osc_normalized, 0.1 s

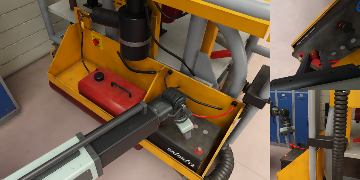R 731 395 228, 34 10 -94, -26 96 0, 31. Camera 468 -83 1008, 8 68 -72, 99 -11 0

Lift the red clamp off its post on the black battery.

[0.004, -0.001, -0.001, -0.003, 0.000, -0.005, 1.00]
